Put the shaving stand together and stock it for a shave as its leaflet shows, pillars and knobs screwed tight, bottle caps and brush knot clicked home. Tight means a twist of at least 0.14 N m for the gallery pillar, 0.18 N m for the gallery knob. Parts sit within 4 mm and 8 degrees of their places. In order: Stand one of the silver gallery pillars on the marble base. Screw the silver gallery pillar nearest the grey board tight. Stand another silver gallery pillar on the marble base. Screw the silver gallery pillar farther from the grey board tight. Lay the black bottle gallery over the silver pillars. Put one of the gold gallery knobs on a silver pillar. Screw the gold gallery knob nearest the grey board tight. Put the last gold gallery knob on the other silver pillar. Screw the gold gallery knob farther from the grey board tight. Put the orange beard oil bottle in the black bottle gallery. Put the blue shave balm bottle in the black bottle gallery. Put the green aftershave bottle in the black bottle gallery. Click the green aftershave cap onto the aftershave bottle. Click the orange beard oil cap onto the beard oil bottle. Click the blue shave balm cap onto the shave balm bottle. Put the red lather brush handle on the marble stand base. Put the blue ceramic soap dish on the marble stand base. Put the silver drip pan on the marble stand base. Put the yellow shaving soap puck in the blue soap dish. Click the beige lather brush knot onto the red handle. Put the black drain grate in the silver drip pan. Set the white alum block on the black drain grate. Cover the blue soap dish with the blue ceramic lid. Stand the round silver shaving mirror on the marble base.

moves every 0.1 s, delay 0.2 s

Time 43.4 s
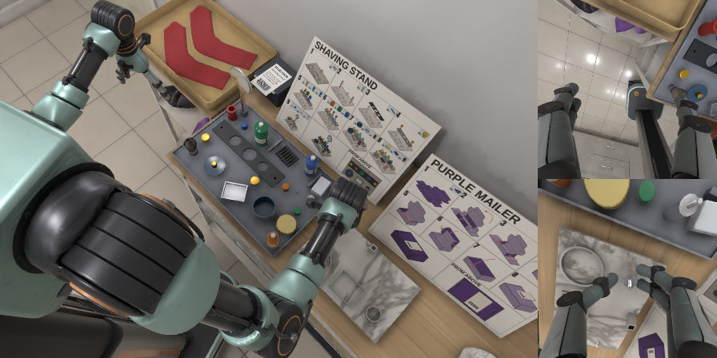C565 R541741324500600500518500598024t500478645i512520646m488520646e498664260 L411711420500600500589500454126t500575645i512426647m488426647e374667351

R500498500500443500500
R500499500500442500500
R500499500500442500500
R500499500500441500500
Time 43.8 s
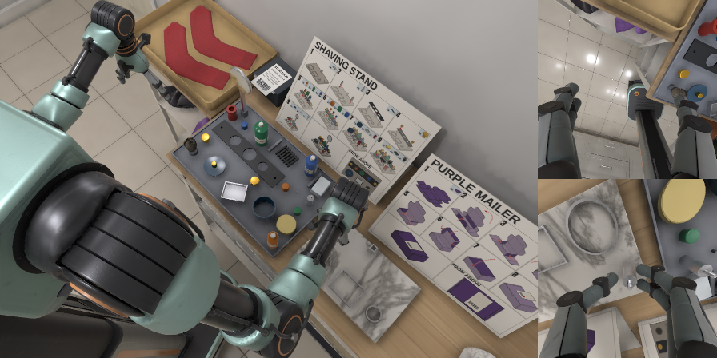C565 R542741324500600500438500579024t500478645i512520646m488520646e499663260 L411711420500600500589500454126t500575645i512426647m488426647e374667351

R500499501500442500500
R499499501500443500500
R499499501500441500500t500501500i500499500m500499500
R499499500500442500500t500504500i500496500m500496500
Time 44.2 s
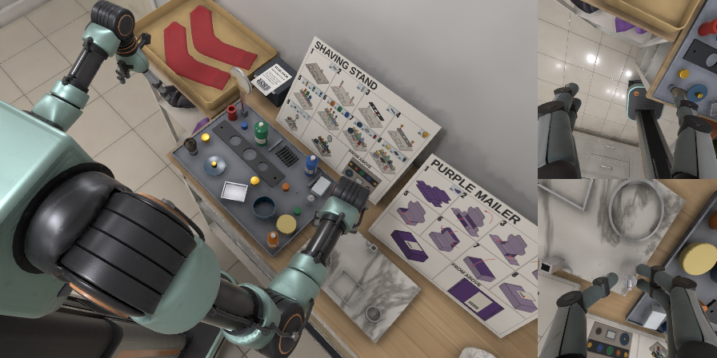C565 R542741325500600500400500505024t500478645i512520646m488520646e499663260 L411711420500600500589500454126t500575645i512426647m488426647e374667351

R498499500500441500500
R498499500500457500500t500504500i500496500m500496500
R499499500500480500500t500504500i500496500m500496500
Rt500504500i500496500m500496500
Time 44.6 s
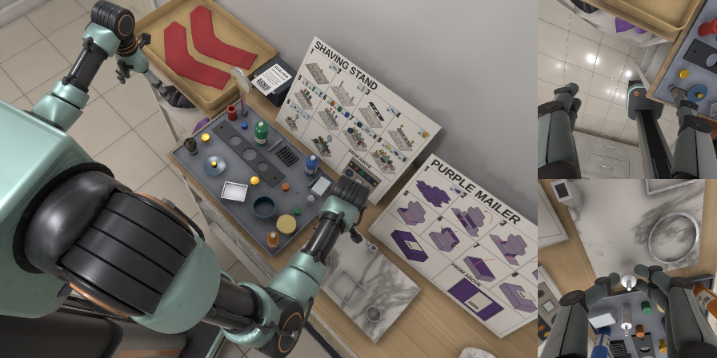C565 R542741325500600500425500434017t500482645i512517646m488516646e499664261 L411711420500600500589500454126t500575645i512426647m488426647e374667351

Rt500504500i500496500m500496500
Rt500499500i500495500m500501500
R499499499500515500500t500505498i500496499m500496499
R499499499500538500500t500515493i500489495m500488495
